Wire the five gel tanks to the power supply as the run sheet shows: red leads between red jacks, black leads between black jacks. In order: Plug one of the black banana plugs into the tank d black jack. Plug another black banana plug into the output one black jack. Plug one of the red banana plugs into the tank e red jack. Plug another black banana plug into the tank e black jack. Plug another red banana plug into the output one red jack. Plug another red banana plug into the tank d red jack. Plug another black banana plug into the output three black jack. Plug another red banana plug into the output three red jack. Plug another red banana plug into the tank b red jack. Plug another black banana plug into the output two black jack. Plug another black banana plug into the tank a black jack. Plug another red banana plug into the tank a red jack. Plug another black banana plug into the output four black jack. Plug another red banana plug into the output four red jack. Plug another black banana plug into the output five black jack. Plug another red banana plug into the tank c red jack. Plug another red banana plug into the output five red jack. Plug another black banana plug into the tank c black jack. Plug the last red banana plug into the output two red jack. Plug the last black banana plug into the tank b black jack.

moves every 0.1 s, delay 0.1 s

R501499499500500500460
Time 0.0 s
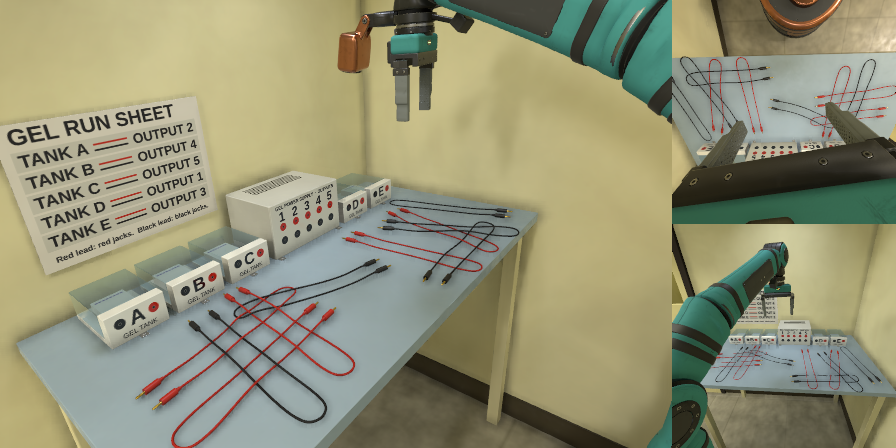C524 R532534441500600500453500411110

R501503504500500501460
R501509513501500502460
R500521529502500503460
R500533544503500505460
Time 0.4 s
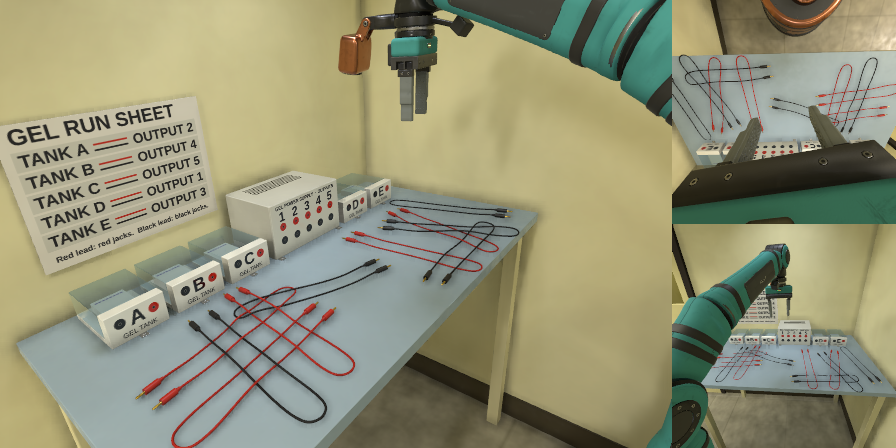C524 R532538447498600501454500411034

R500543555504499507480
R501548559504499508500
R502550560505499509500
R501551561505499509500
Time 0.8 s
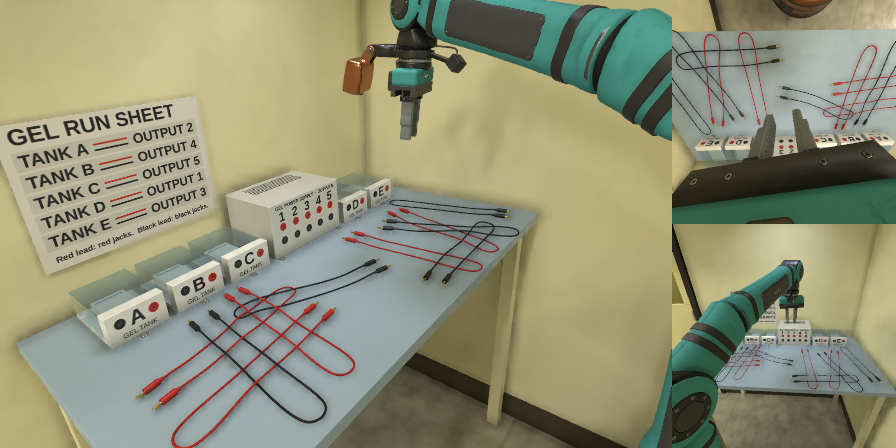C524 R532552464490599504454499411025

R501551561505499509500
R501551560505499509500
R501552560506500509500
R501552559506500509500
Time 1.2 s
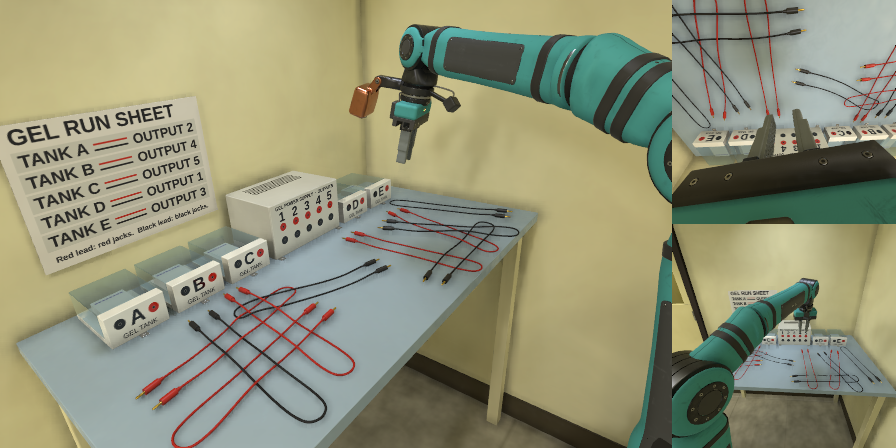C524 R533570484480598509455499411025

R501552560506500509500
R500552560505499509500
R500552560505499509500
R500552559505499509500
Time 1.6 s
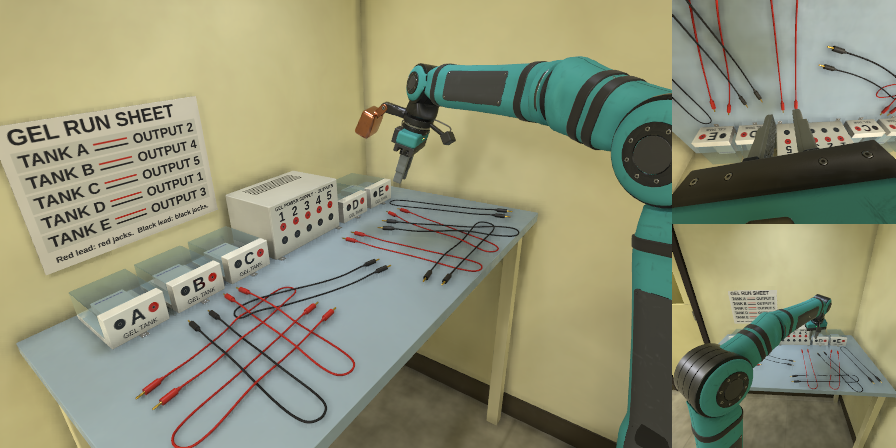C524 R533590507469594514456499410025

R500553558505499509500
R500553558505500509500
R500552555505500509500
R500548550505500508500
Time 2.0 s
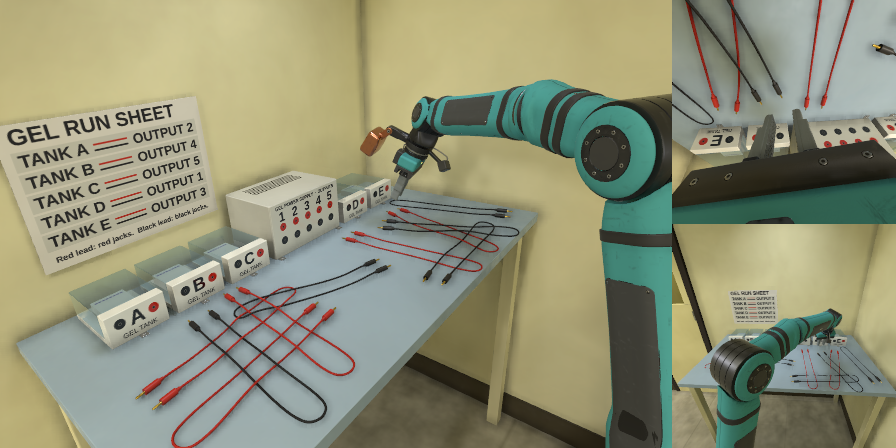C524 R533608526460590519457499410025

R499539540504499506500
R499529528503500505500
R499518516502500503500
hold
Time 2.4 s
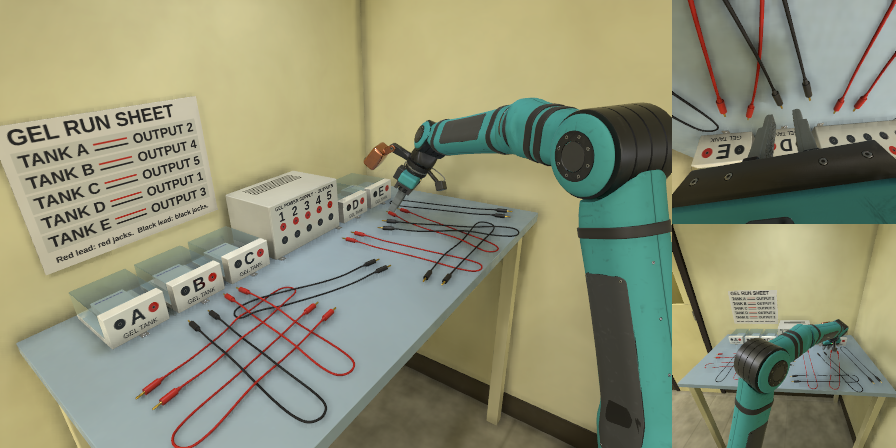C524 R533617536455587521457500410025

hold
hold
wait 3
R500497498
hold
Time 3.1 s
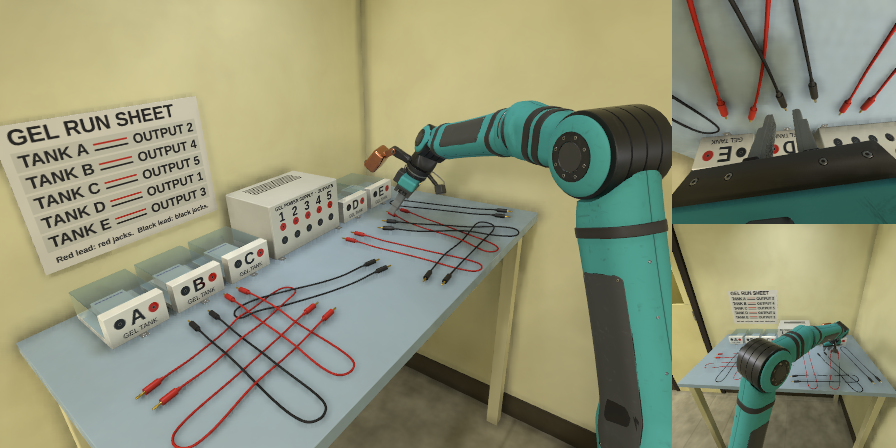C524 R533618536455587521457500410025

hold
hold
R501500499
R499507500500498500500
R497515501500496500500
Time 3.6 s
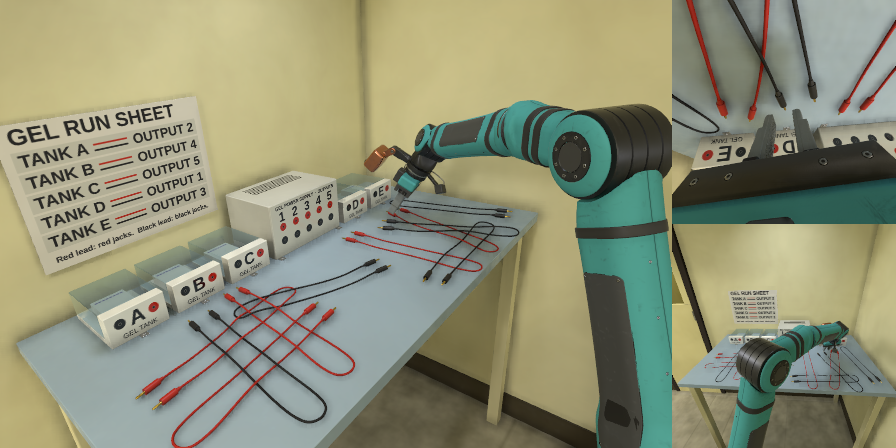C524 R532618536455587521457500410025

R496520502500496500500
R496520502500497500500
R497516501
R497511500
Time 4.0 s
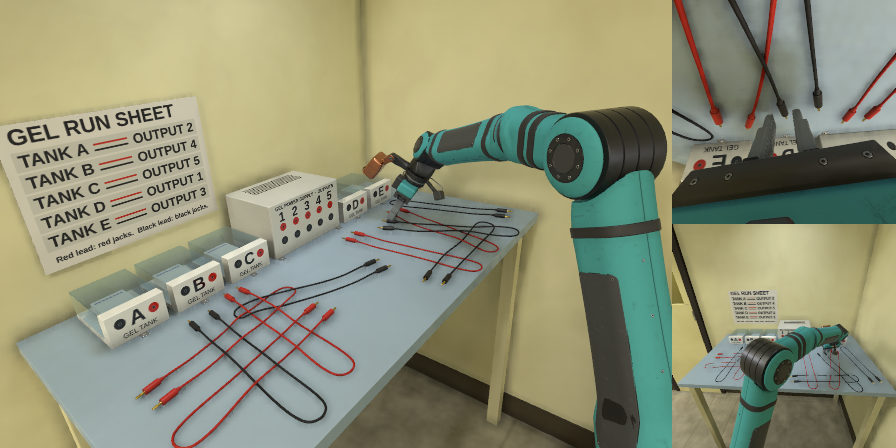C524 R531625537454587519461500408025

hold
hold
hold
hold
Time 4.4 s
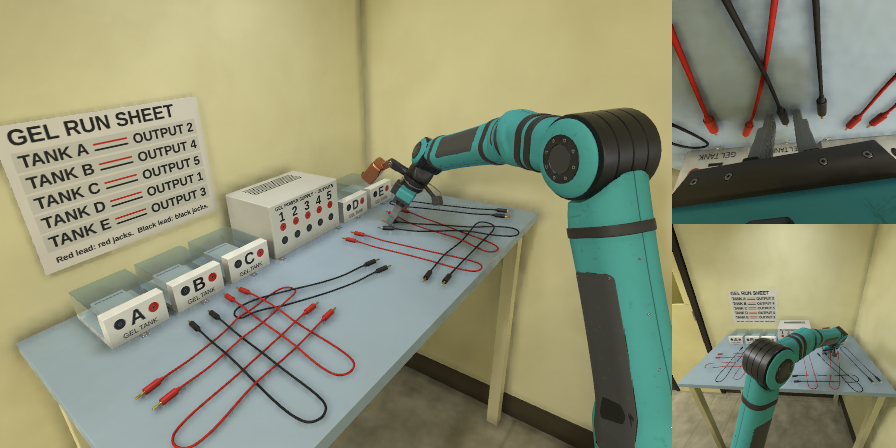C524 R530627537454587519461500408025

R501498499500499500475
hold
hold
hold
R498494498
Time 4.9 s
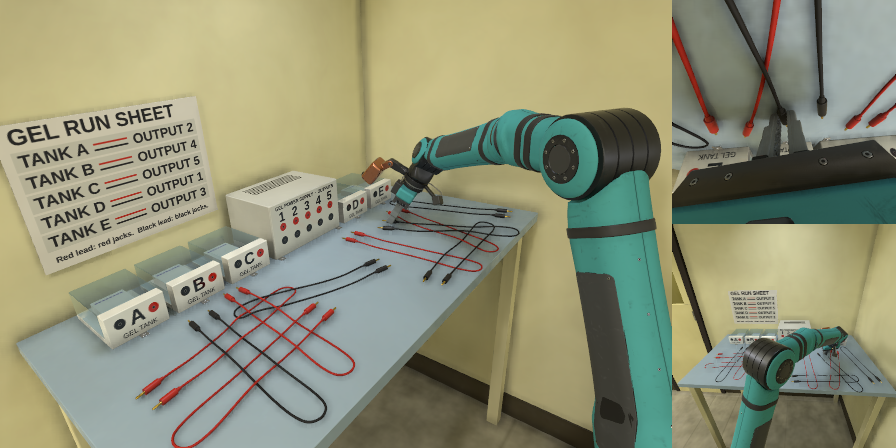C524 R531627537454587519462500408011

R494487498501501500500
R483476498501504500500
R469465498501509501500
R458462499501514501500
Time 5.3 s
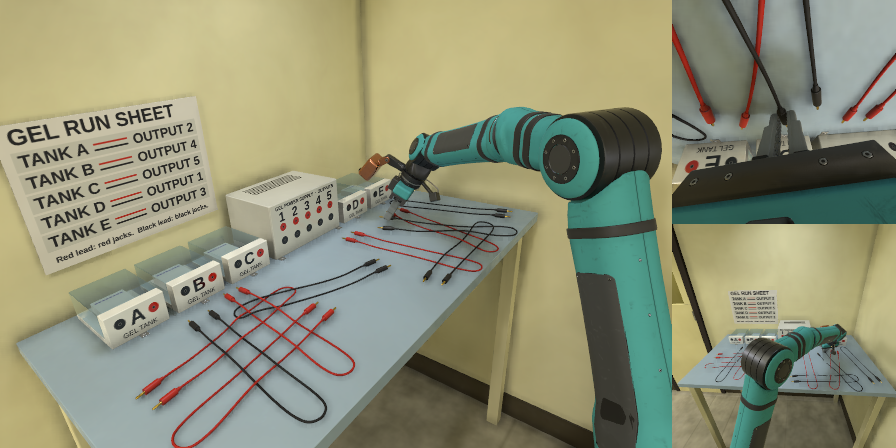C524 R524619537455587522456500410011

R453464500501517501500
R459474502501518501500
R468485503501516502500
R480494503501512502500
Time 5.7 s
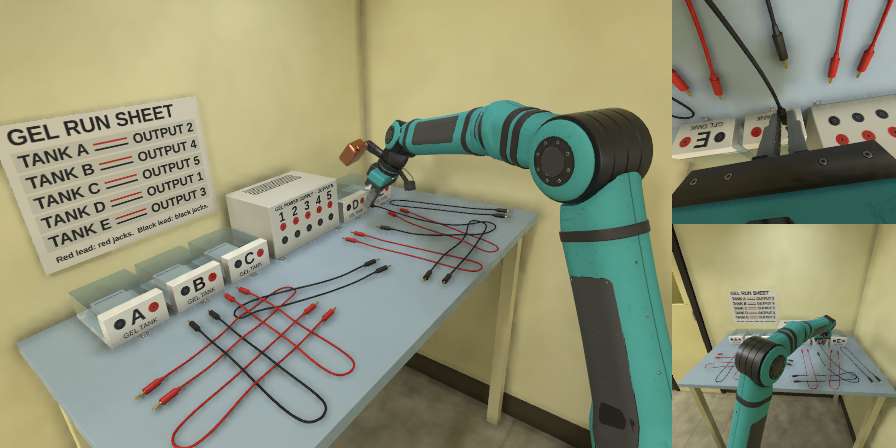C524 R512612538459586530441500419011

R490497502501507501500
R496498500
hold
hold
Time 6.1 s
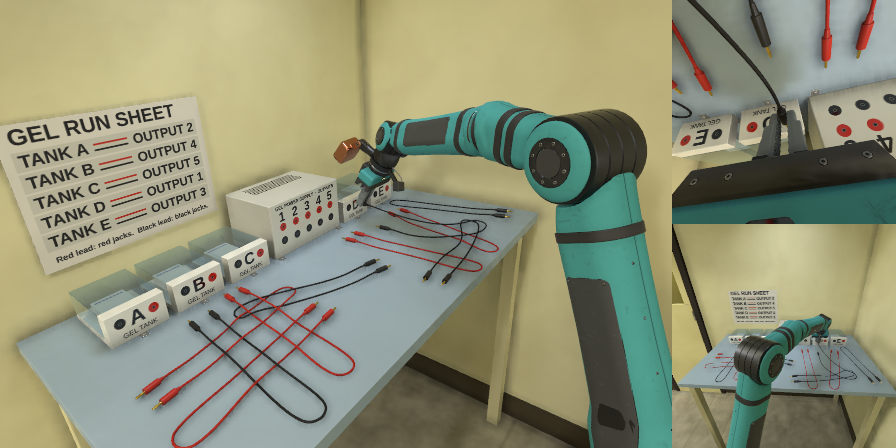C524 R509612539460586533436500423011

hold
R497507502499500499500
R493515505
R491517506499500498500
R491512506
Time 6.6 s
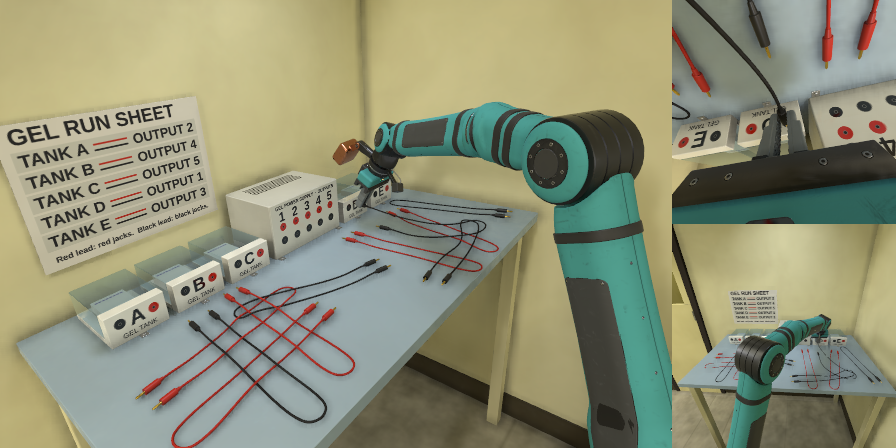C524 R507616540461586532436500423011

R491504505
R491500506
R489499507
R489498508
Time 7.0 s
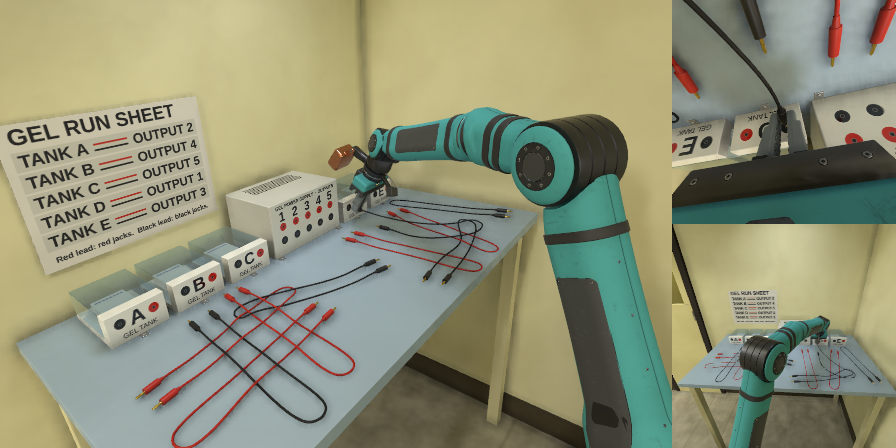C524 R505617542462587532436500423011

R489498508
R490498507
hold
hold
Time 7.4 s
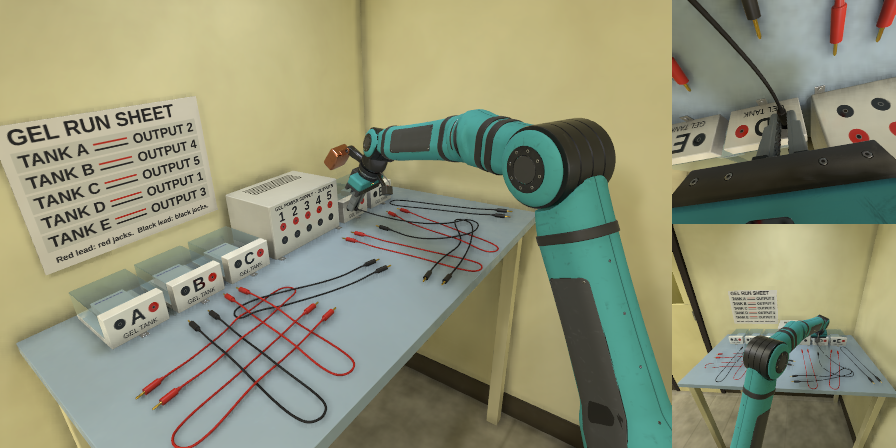C524 R502617545463587531437500423011

hold
R499498500
R501498498
R502498498
hold
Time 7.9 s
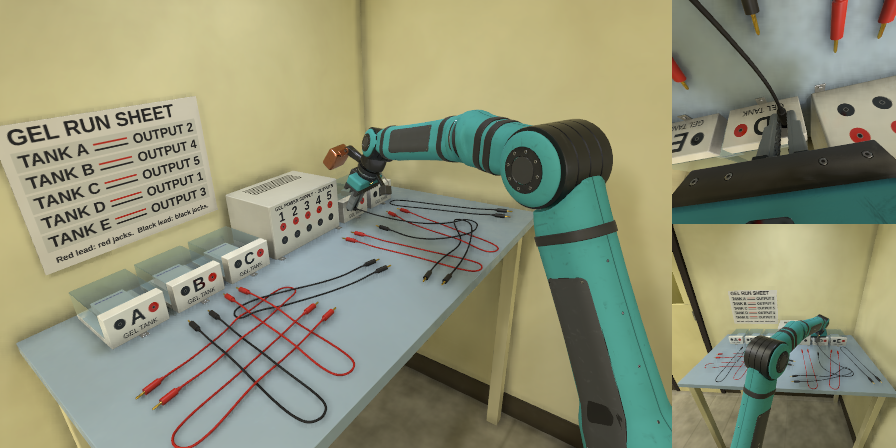C524 R502617545462587532436501423011

R501498497500500501500
hold
hold
hold
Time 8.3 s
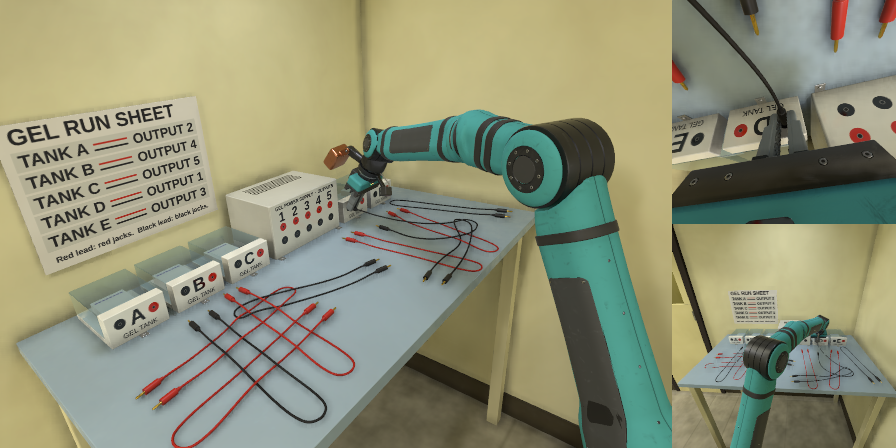C524 R502617545461586532436500423011

R501498498500500500515
hold
hold
hold
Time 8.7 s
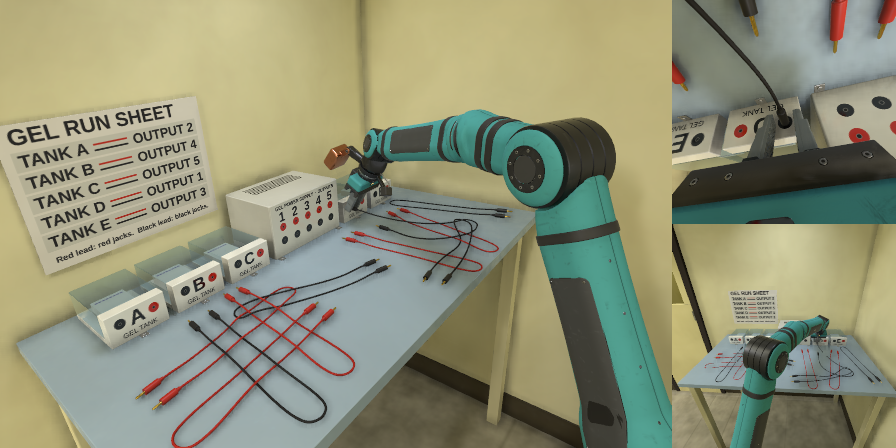C524 R502617544461586532436500423026

R502493497
R505485495
R514476488
R526472478499502499500
R538478467499504499500
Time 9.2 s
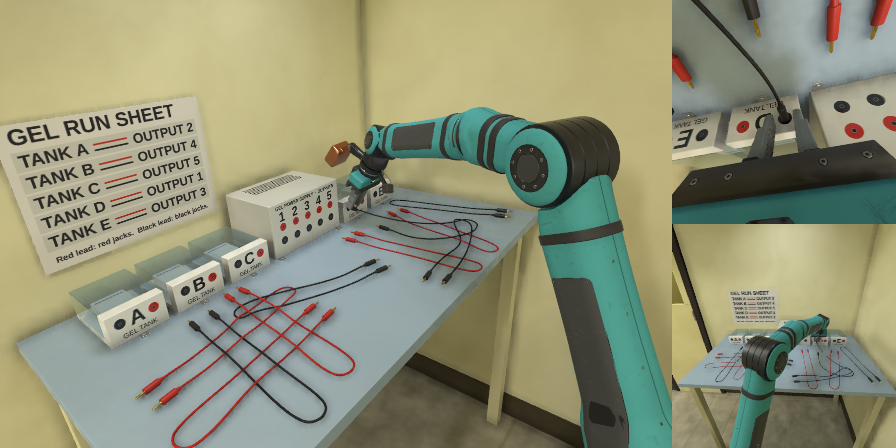C524 R506612541462587532436500423026

R546489460499505498500
R547504459498506498500
R543516464498506498500
R532522472498506498500
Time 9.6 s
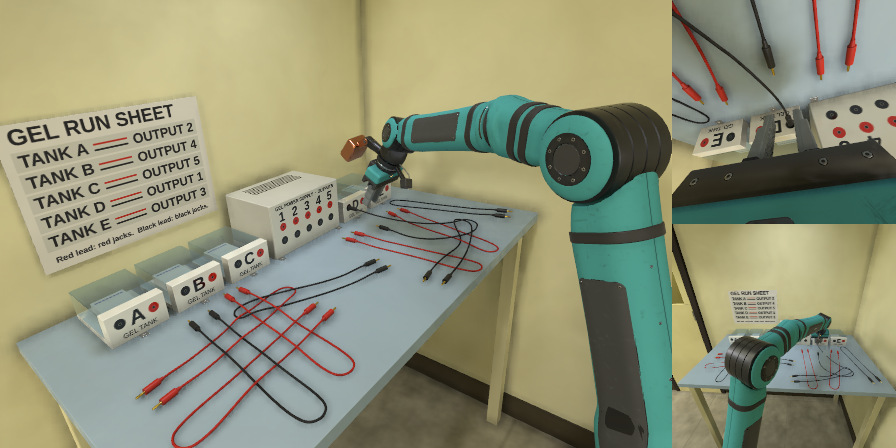C524 R519610530465588533432500427026

R520522483498505498500
R510516491499504498500
hold
R501503498
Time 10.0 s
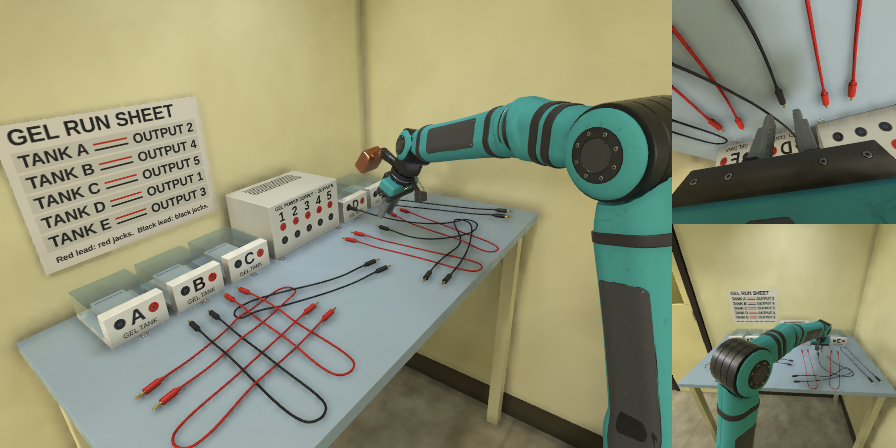C524 R525617525468589533428500431026

hold
hold
R499507501500498500500
R498514502500497500500
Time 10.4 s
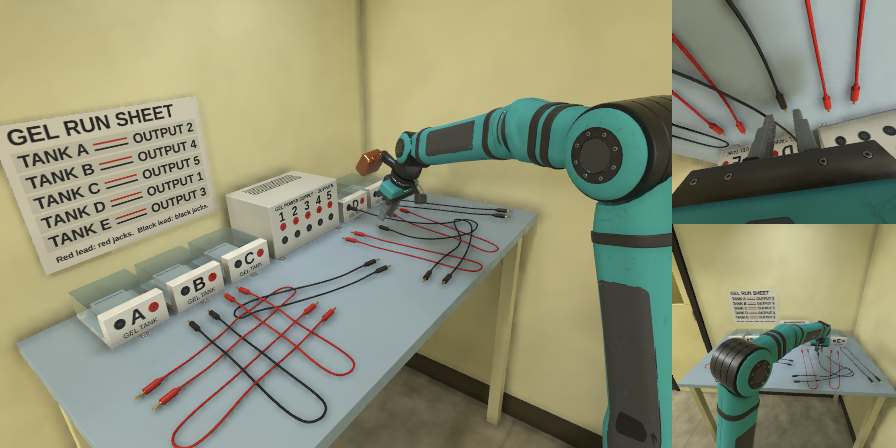C524 R525619525469589533428500431026

R498521503500497500500
R497520503500497501500
R498516501
R499511501
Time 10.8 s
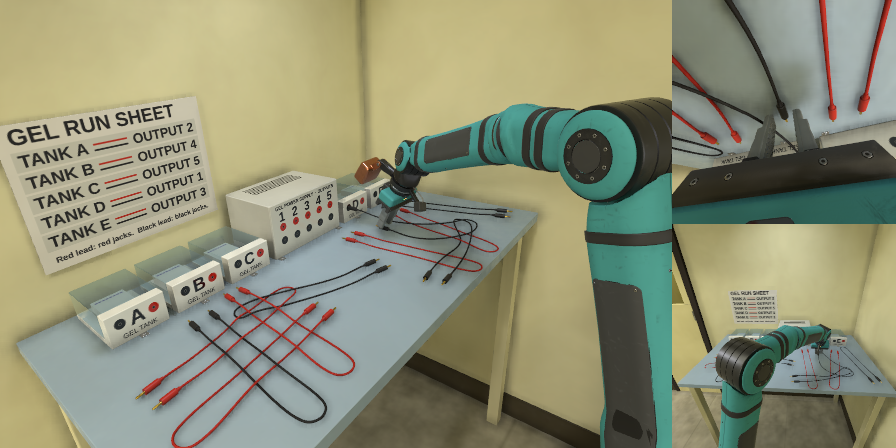C524 R524626526467589532430500428026

R499506500500500500500
hold
R500499499
hold
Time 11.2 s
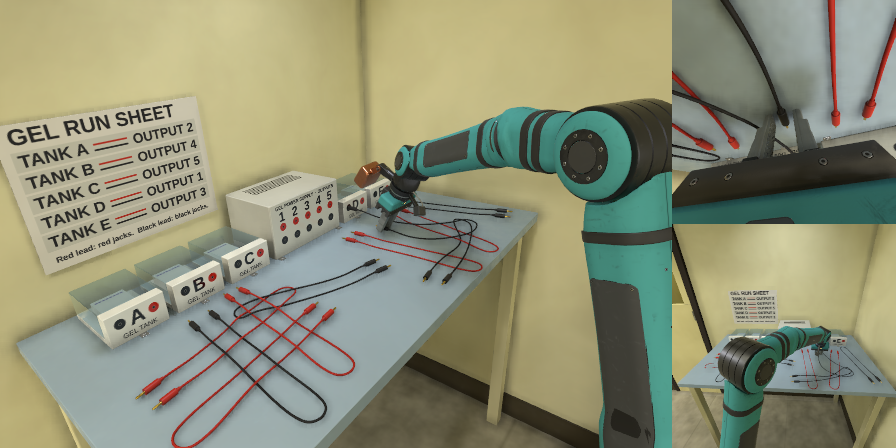C524 R524627526467589532430500428026

hold
R501498499500500500474
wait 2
R500499498
R500494498
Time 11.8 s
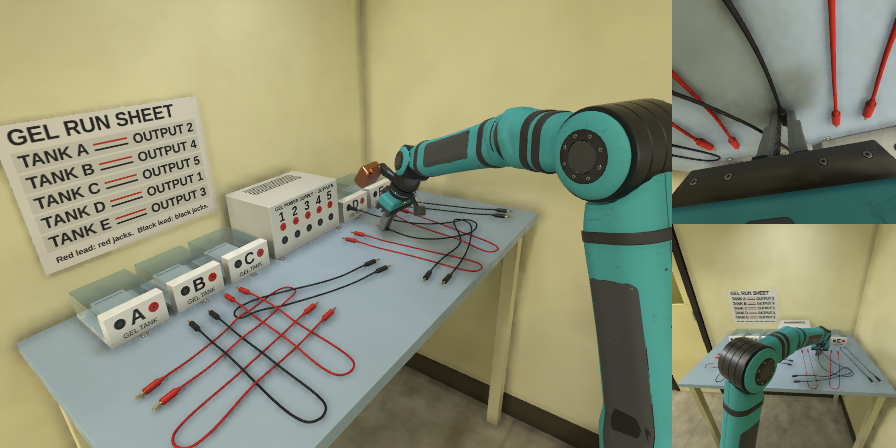C524 R524627526467589532430500428011

R500485498
R496472495
R488461487
R476458476500499500500
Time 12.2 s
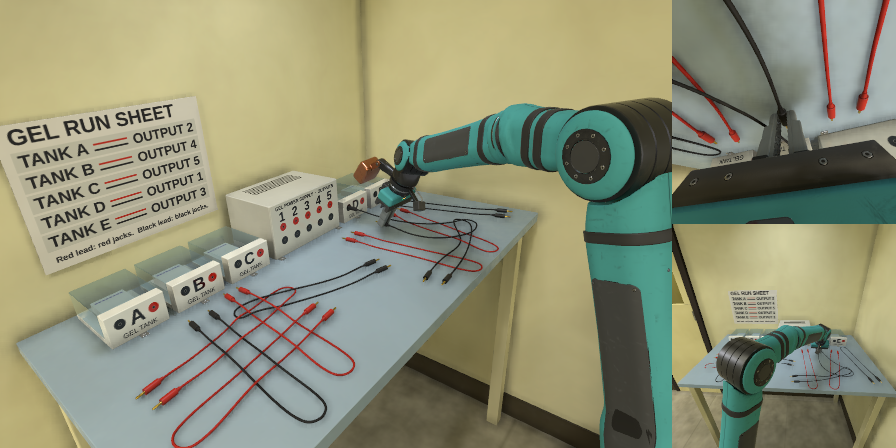C524 R523621525467589532430500428011

R465463466
R457472460500498500500
R453479457
R451483456500497501500
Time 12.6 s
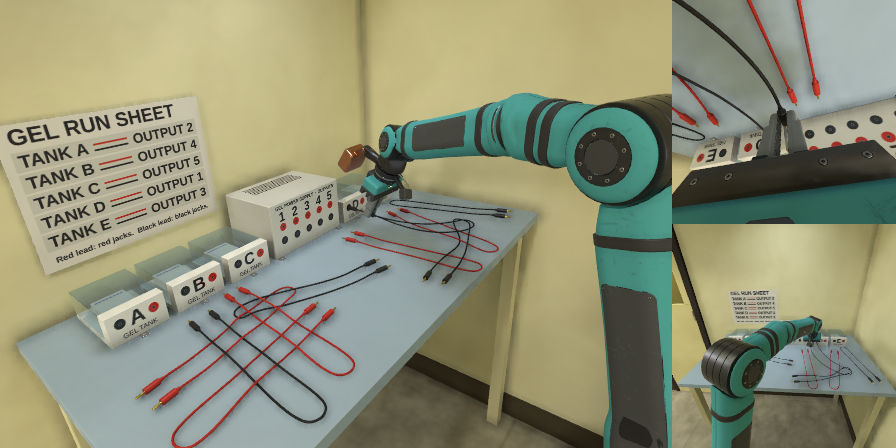C524 R510610514467589531431500428011

R450486455500497501500
R449489456
R448491457500498501500
R447495459500498500500
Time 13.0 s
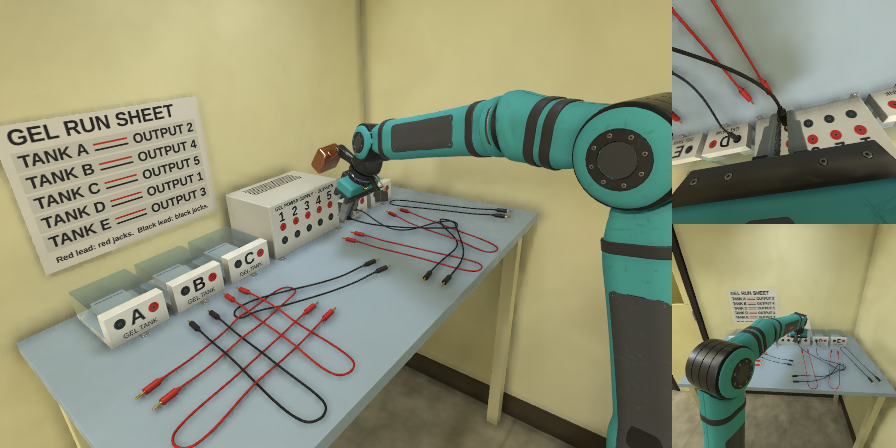C524 R491606498466589531433500426011

R445499461500497501500
R446504466
R449509474500498501500
R458513484500498500500
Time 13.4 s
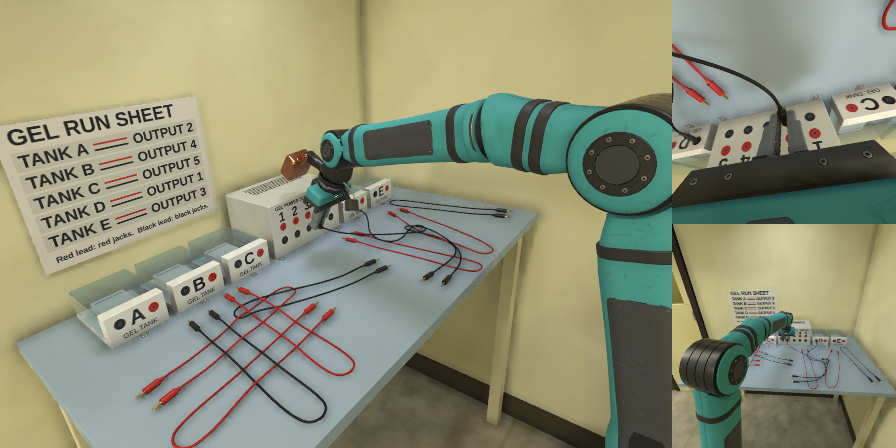C524 R473608488465589530435500424011

R469514493
R482510498
hold
hold
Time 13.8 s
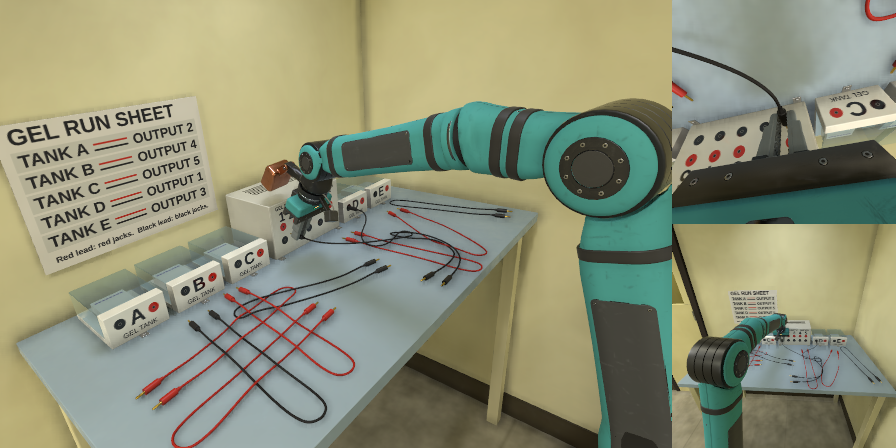C524 R467612487465589529436500423011

R500499499
R500499499
hold
hold
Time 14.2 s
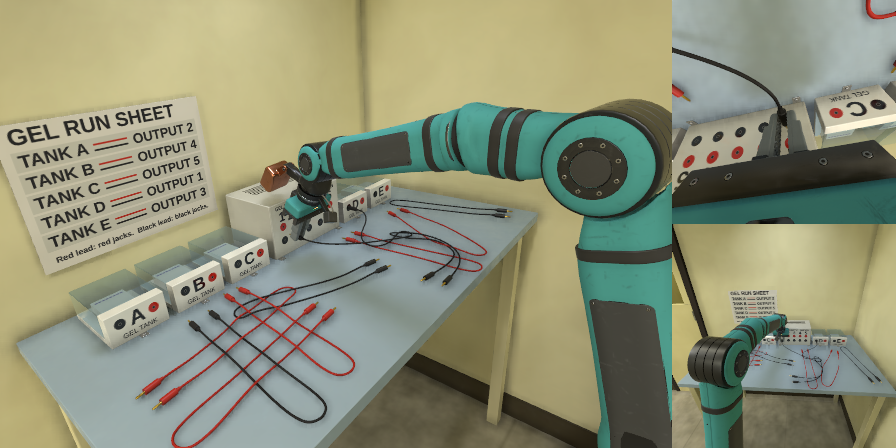C524 R466612487465589529436500423011

hold
hold
R497507501
R493515504
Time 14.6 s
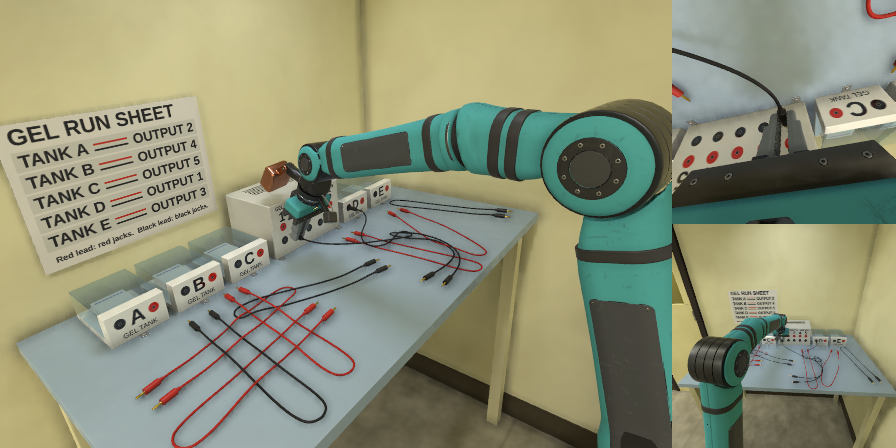C524 R466613487465589530436500423011

R491516505
R491511506
R491504506
R491500506500500500500
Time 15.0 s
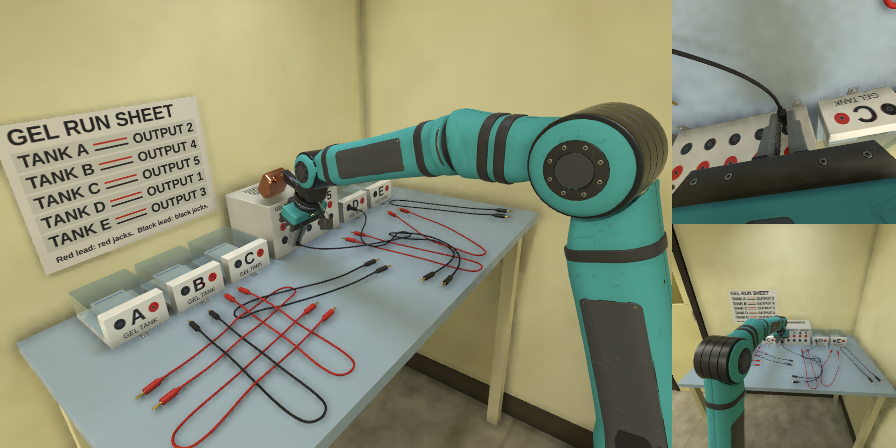C524 R463617490465589529436500423011

R489499507
R489499508
R489498508
R490498507
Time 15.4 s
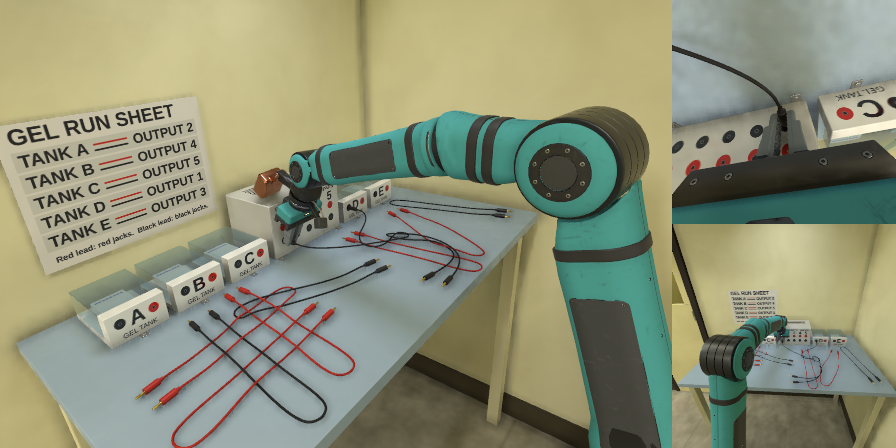C524 R460618492466589529436500423011

hold
R495498503
hold
hold
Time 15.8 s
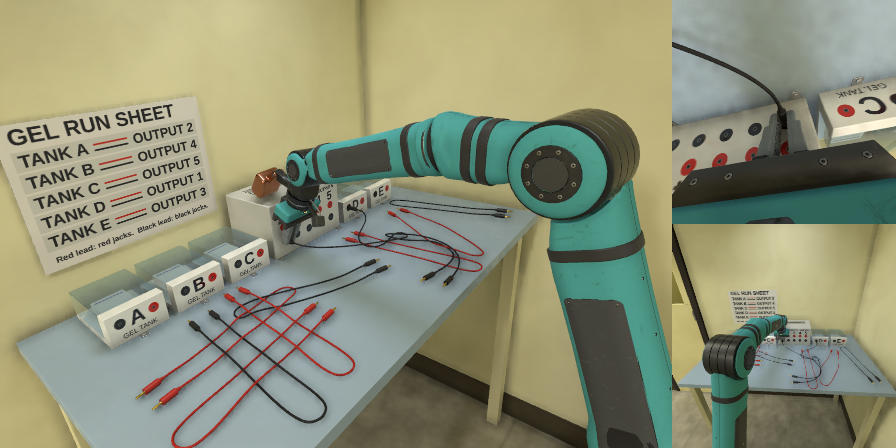C524 R460618493466590528436500423011

R498498500
R501498498
hold
R501498498
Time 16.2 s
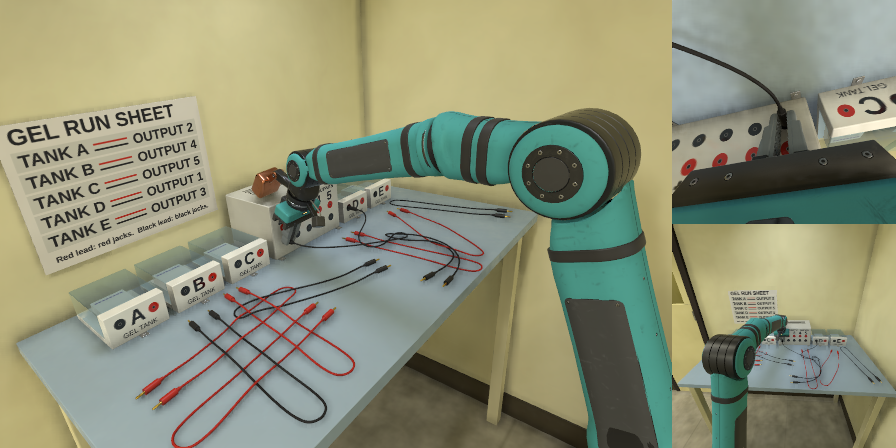C524 R460618493465589529436500423011

hold
hold
hold
hold
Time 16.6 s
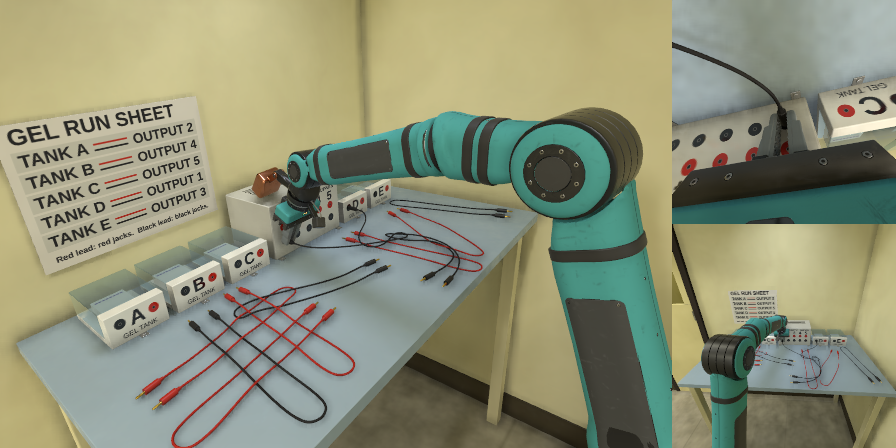C524 R460618493465589529436500423011

R501498498500499500514
hold
hold
hold
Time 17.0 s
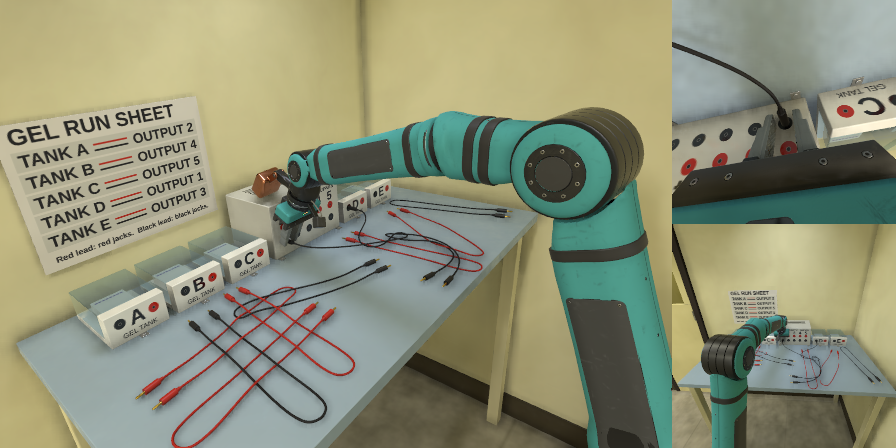C524 R460617493465589529437500423025

R501496498
R504487496
R511475495
R527463500500501500500
R543457510500502501500
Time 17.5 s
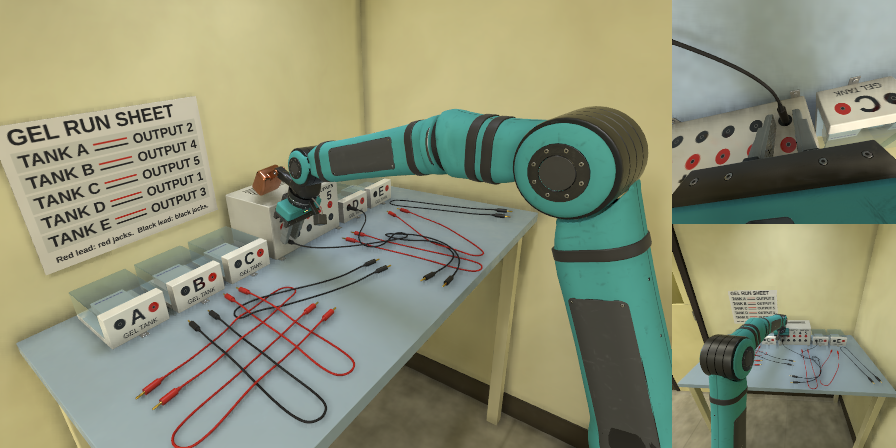C524 R462613492465589529437500423025

R557462524501503501500
R564470536501504501500
R566481544501505500500
R567487548501505500500
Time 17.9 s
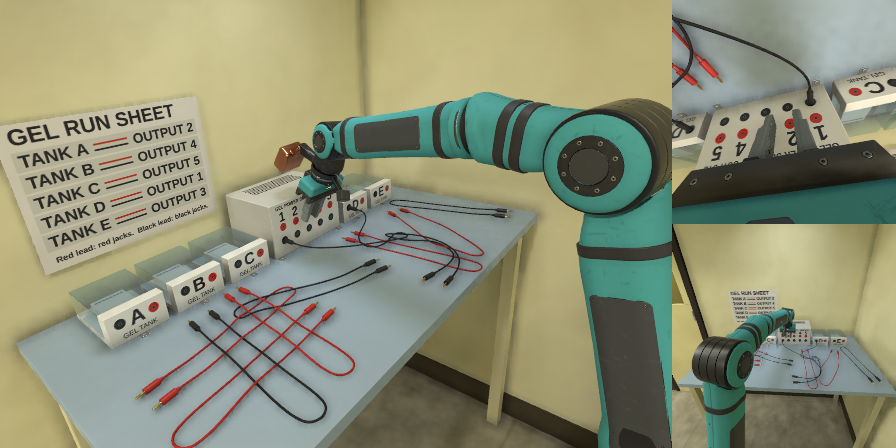C524 R483601502465588531433499425025

R567492549501505500500
R567495550501505501500
R566498551501506501500
R566501552502506500500
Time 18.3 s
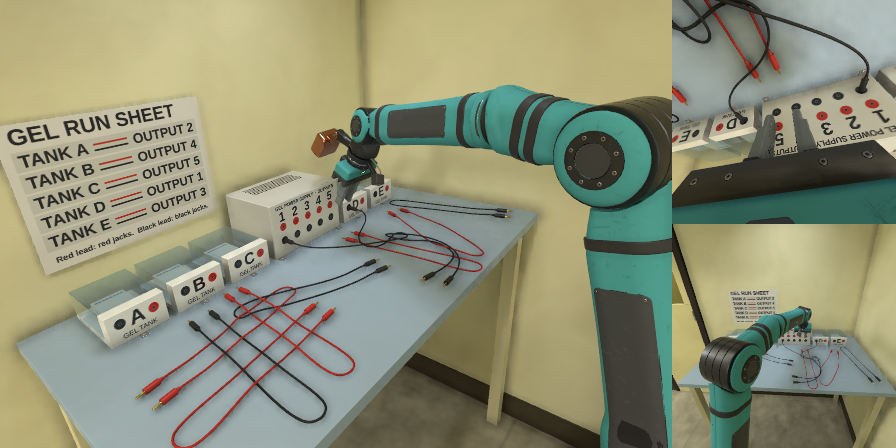C524 R505599519466588533429499429025

R565505553502506500500
R564509554502505500500
R563513554501505500500
R561519554501505500500
